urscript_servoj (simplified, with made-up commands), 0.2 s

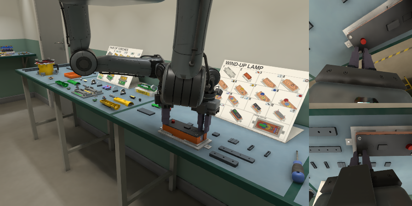R joints -4 -3 -34 90 72 -85 132, 336 -99 858, 0 0 -100, -17 99 0, 15. L joints -3 6 -28 94 -72 -86 -120, 287 58 859, 0 0 -100, -64 -77 0, 15. Torso joints 608. Base. Camera -362 -514 1245, 67 66 -34, 70 -71 0
right: servoj([-0.0683, -0.0498, -0.5965, 1.5734, 1.2569, -1.4857, 2.3113])
right: rq_move(215)
left: servoj([-0.0480, 0.1007, -0.4889, 1.6360, -1.2488, -1.5013, -2.0978])
left: rq_move(215)
set_torso([0.608])
set_base([0.000, 0.000, 0.0000])

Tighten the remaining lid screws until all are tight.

right: servoj([-0.0695, -0.0473, -0.5963, 1.5757, 1.2485, -1.4868, 2.3012])
right: rq_move(193)
left: servoj([-0.0502, 0.1000, -0.4860, 1.6372, -1.2418, -1.5026, -2.0892])
left: rq_move(193)
set_base([0.000, 0.000, -0.0001])
